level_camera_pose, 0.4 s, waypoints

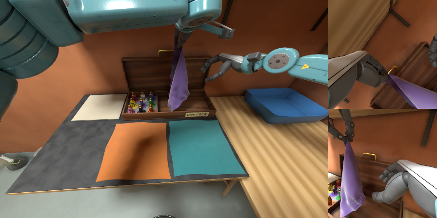R 181 212 449, -68 72 15, -12 -31 94, 42, tips 15 18 124, 21 75 125, 4 75 125. L 54 96 445, -13 83 53, -7 53 -84, 0, tips 16 -44 122, 21 -55 124, 4 -55 124. Base. Head -3 43. Camera 429, 0 68 73, 100 0 0
R545553362432572515488469594042t500500500i500500500m500500500 L513524361487583553493553416000t500500500i500500500m500500500 B500500500 E500500

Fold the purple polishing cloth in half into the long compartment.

R547557362427567510489474596042 Lt501492497i499508497m500502499 E500499
